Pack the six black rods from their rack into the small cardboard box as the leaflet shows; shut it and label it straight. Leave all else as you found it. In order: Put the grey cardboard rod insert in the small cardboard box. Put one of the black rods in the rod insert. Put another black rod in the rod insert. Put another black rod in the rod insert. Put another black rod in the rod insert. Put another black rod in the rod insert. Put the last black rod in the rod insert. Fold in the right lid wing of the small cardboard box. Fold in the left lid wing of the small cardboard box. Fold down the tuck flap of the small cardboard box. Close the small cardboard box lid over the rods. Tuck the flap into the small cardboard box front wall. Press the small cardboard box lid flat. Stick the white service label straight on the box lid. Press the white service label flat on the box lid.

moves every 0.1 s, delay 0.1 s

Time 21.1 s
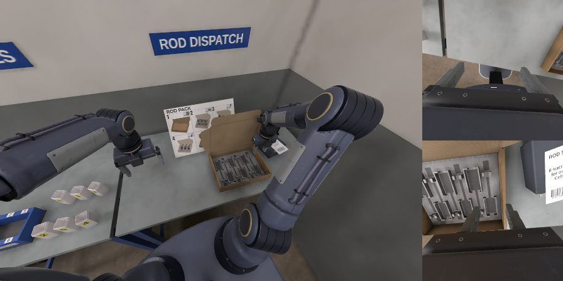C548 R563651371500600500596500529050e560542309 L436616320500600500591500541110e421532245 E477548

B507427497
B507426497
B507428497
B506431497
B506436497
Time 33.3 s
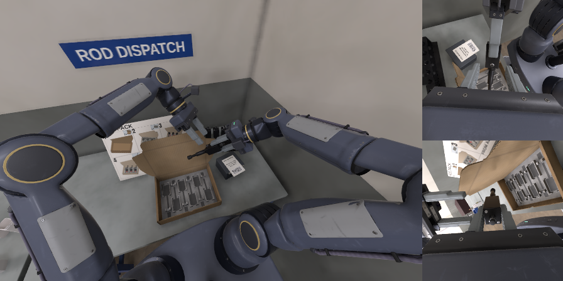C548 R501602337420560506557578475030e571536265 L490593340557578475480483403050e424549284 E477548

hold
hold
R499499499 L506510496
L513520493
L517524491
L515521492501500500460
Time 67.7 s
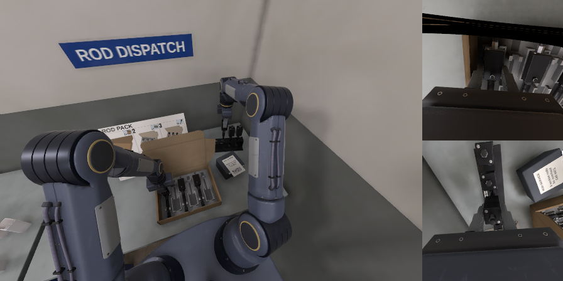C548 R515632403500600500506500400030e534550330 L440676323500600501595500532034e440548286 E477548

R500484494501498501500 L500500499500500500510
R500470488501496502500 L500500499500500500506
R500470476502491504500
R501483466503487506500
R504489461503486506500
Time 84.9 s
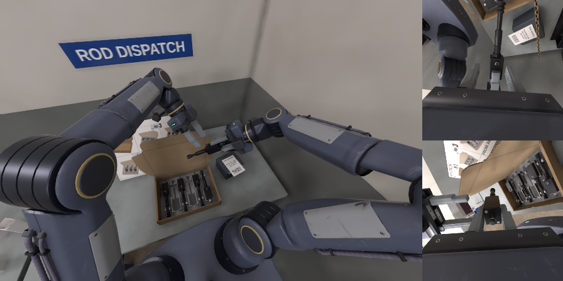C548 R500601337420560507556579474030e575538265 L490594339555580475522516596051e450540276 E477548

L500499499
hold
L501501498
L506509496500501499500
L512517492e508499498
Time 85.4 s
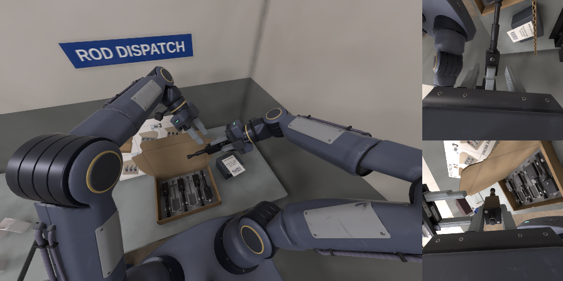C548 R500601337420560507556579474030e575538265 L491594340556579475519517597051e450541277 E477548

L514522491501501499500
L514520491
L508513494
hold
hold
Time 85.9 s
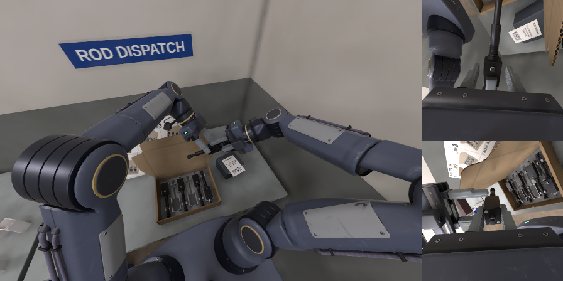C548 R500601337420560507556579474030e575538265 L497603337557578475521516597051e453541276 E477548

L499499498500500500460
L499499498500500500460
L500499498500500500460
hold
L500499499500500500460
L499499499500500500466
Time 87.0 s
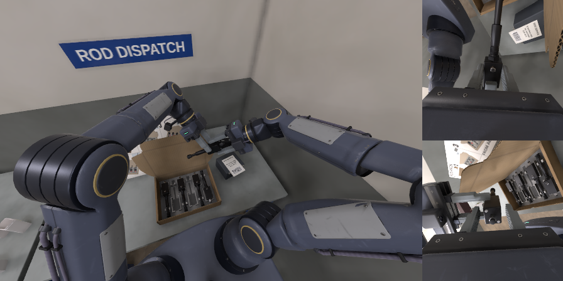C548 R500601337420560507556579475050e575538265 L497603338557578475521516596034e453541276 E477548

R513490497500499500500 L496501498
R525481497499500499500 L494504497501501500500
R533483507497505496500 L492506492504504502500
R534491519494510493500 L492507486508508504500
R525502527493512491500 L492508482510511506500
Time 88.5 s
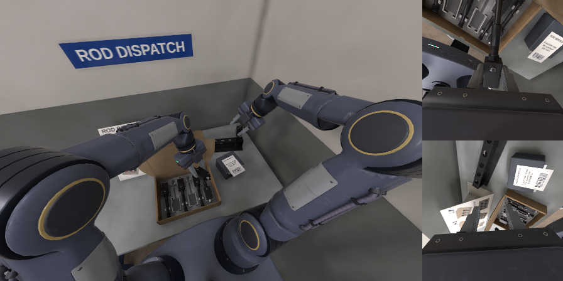C548 R525609371456588518553541426050e563533285 L486627322526595482566496575034e454535265 E477548

R511513528493514491500 L489529488507515506500e508500498
R511513528493514490500 L489528489507515506500
R512514529492514490500 L489528490507515506500
R512514529492514490500 L488527491507514505500
R512513529493514490500 L488527493507514505500
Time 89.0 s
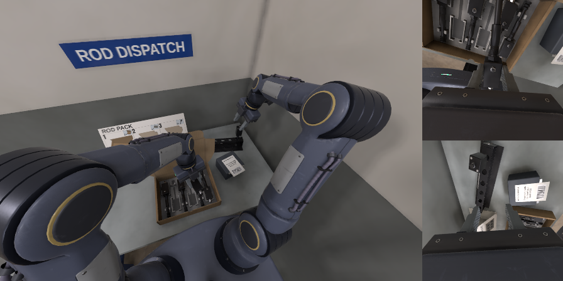C548 R531617387476596513538522410050e554535303 L480642317512599489584496554034e456535265 E477548

R511512528493513490500 L486528498508515506500
R511512527493513491500 L485529502508515506500
R511514527493513490500 L488531503507512505500
R510515525493512491500 L493530502505507503500
R507520517495509494500 L497519500
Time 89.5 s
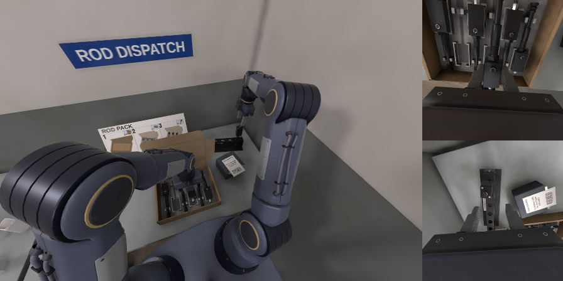C548 R537624402495600503518504402050e543543322 L474658317501600499595499533034e460538269 E477548

R505524509498505496500
R502517502500502498500
hold
R499500499
hold
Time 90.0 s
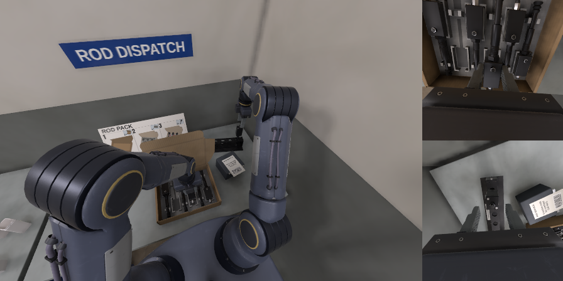C548 R539632405500600500512500401050e539550330 L474661317500600501595500531034e462540271 E477548

R499501499500501500500 L500501499
R499508499500503500500 L499510498499500500500
R499516499500505500500 L499520497
R499519499500505500500 L499522498499499500500
R499516498 L500518498499499499500
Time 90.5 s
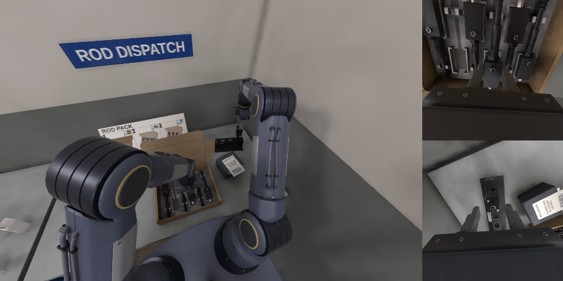C548 R538637406500600500507500400050e538551331 L474667317500600499595500532034e463542275 E477548

R499513498 L500514498
R499512498 L499513498
R499513498 L499513499
R500512499 L500512499
R500508499 L500507499
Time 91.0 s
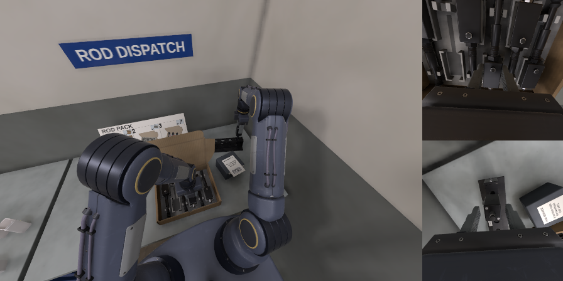C548 R538644406500600500506500400050e537553333 L474675317501600499595500532034e464547281 E477548

hold
L499501499
R499498499500501500460
R499498499500501500460
R499499499501500500460
hold
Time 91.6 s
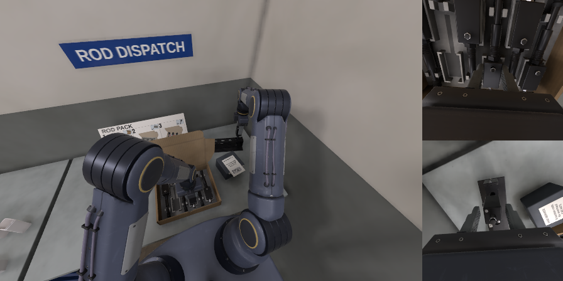C548 R538646406500600500505500400050e537554334 L474676317501600499595500532034e464548282 E477548

hold
R499498498500500500460
hold
hold
R500496499
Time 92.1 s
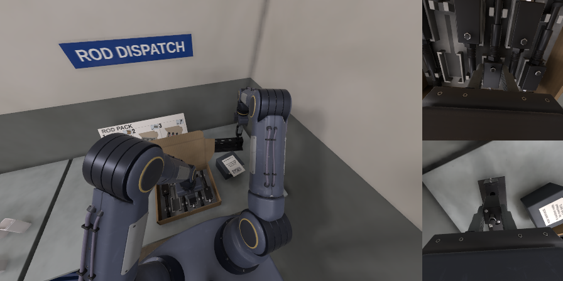C548 R538646406500600500505500400030e537554334 L474676317501600499595500532034e464548282 E477548

R500485499
R500472499
R499465499
R499467499
R500478499
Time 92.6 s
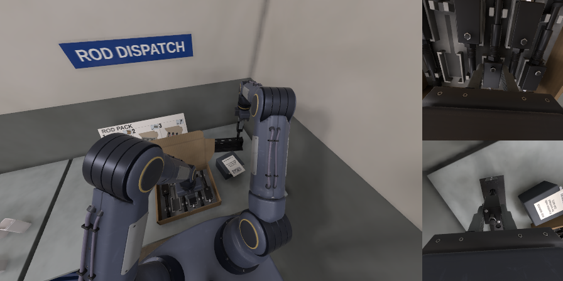C548 R538635406499600501505501400030e538551331 L474676317501600499595500532034e464548282 E477548

hold
hold
hold
R498484495500499500500 L500501498500500500510
R496470489501496502500 L500501498500500500506
R493471477503491505500
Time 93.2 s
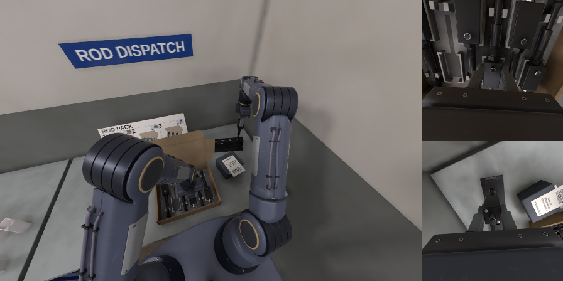C548 R538630405499600500506500400030e538549329 L474676317501600499595500532034e465548282 E477548

R490483467504487507500
R488489464505486508500
R488490465505486508500
R490490465504486508500
R490490465503486508500 L499497499
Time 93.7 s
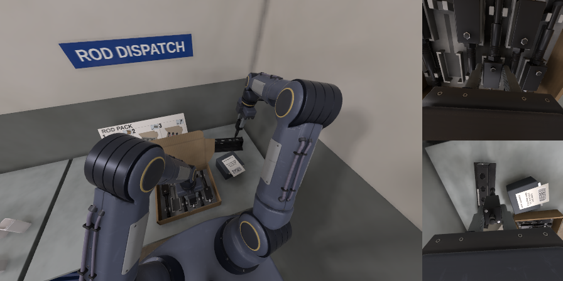C548 R534621391487599506526509404030e547538313 L474676317501600498595500532040e465548283 E477548

R490490465503486507500 L499483499
R490491465504486507500 L499467498500500500511
R490490464504486507500 L499457495500498499500
R490490463504486508500 L498457490500495497500
R489490465504486508500 L498461487499492496500
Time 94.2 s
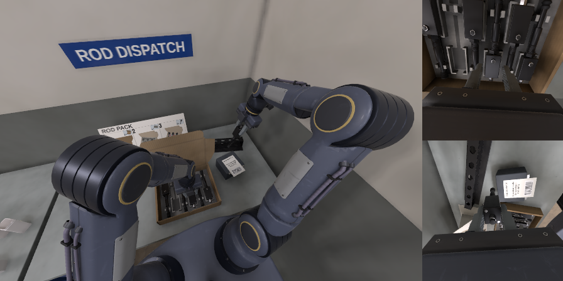C548 R529617373472596508547520414030e557533296 L474665316501600499594499533040e461541274 E477548

R489490467504487508500 L498464486498490495500
R487490469505487508500 L499466488497489495500
R485490469506487509500 L500464491496488494500
R483489471507487510500 L501463496494487494500e486492480
R482489474507488510500 L500464500493487494500
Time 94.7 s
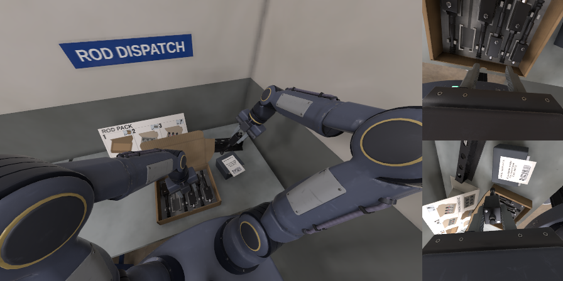C548 R524612357457590507562535430030e565533280 L473646311511599496587493549051e451533260 E477548

R480489477508488511500 L501464503493487494500
R478490479508488511500 L500466505493488495500
R476489481509489512500 L500466508492488495500
R476489483509489512500 L501466509492488495500
R475489484510489513500 L502466511492488495500
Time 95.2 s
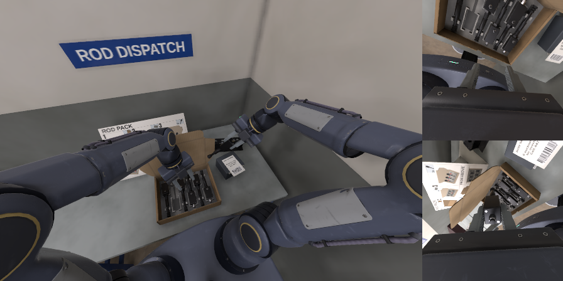C548 R513607346439579508566556450030e571535270 L474628313522597488572492569051e446531255 E477548

R475489484510490513500 L502467512492487495500
R476489483510490512500 L504468514491487495500
R479490484509491511500 L506468515491487495500
R487493489505494507500 L509470517491487495500
L511473519491487495500
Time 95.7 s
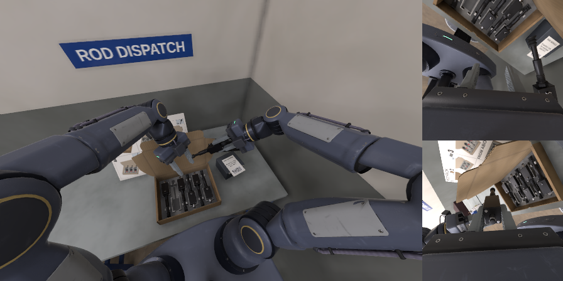C548 R501602338422562507558577473030e575538266 L475611321534592480554498584051e446532259 E477548

L514476520491487494500
L516479521491487494500
L519481522491487494500
R499499499 L521483523491487495500e512513524
L522485523491488495500e512513523
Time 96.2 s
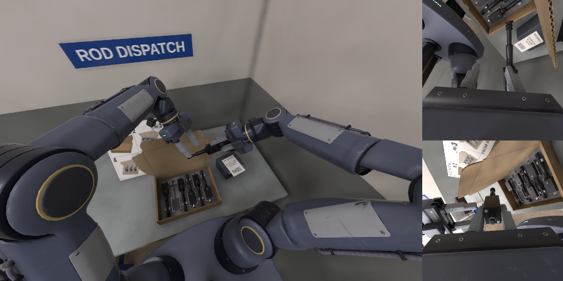C548 R500601337420560506557578475030e575538266 L483599332548584476533508594051e448536269 E477548

L521487521492489495500e509513522
L513492513495493497500
hold
hold
L500499498
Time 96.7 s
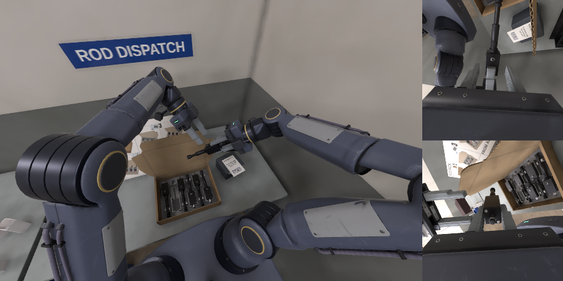C548 R500602337420560506557578474030e575538266 L490594341556579474520517596051e452542277 E477548

L501501498
L506509496500500499500
L512517492
L515521491501500499500
R500499498 L514520491
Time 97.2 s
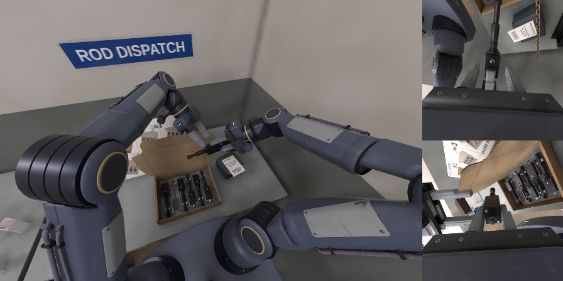C548 R500602337420560506557578474030e575538266 L493597339557578474520517596051e453541277 E477548

L508513494
hold
hold
L499499499500500500460
L499499498500500500460
L499499498500500500460
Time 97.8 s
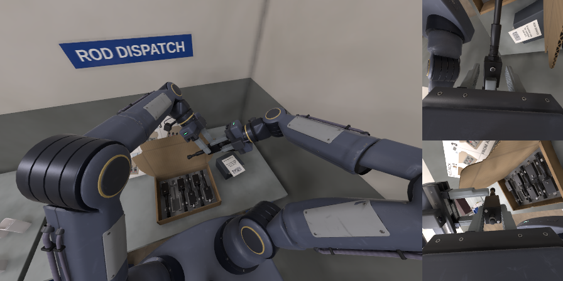C548 R500602337420560506557578474030e575538266 L497603338557578475520516597051e454541276 E477548

hold
L499499499500500500460
L500499499500500500466
R499499498500500500520
hold
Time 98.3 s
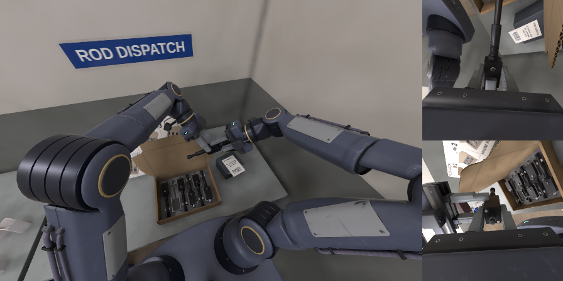C548 R500602337420560506557578474030e575538266 L497603338557578475520516597034e454541276 E477548

hold
hold
L499499498
hold
R502498498 L498499498
R513489497 L496501499
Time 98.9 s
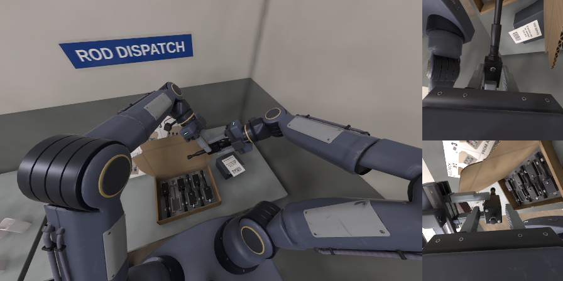C548 R500602337420560506557578474050e575538266 L497603338557578475520517597034e455541276 E477548

R525480496501499500500 L493504497501501500500
R532478497503494496500 L489506490504505502500
R530484499505488493500 L486506483508509504500
R520492501507485490500 L484509479511512506500
R510500502507485490500 L483511479511512507500
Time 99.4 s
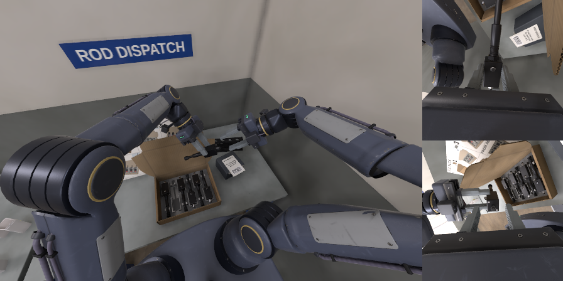C548 R512594337423563502562576482050e577539261 L493606334553581475526512596034e453539273 E477548

R505503503507484490500 L482515479510514507500
R505504503507485490500 L481518481509514507500
R505504503507485490500 L481522483509515506500
R505503503507485490500 L479524483509515506500
R505503503506485490500 L480525485508514506500e500497491
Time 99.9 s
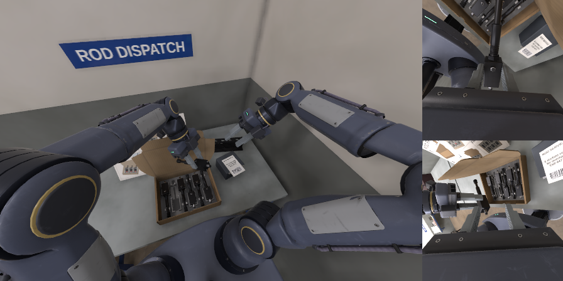C548 R516595339435576492575565510050e574537269 L484615325538590480548500588034e451534264 E477548

R505503503506485490500 L480526486507514506500
R506504503507485490500 L481527486506514506500
R506503504507485490500 L480527486506514505500
R506503504507485490500 L480527486506513505500
R506503504507485490500 L480528486506513505500
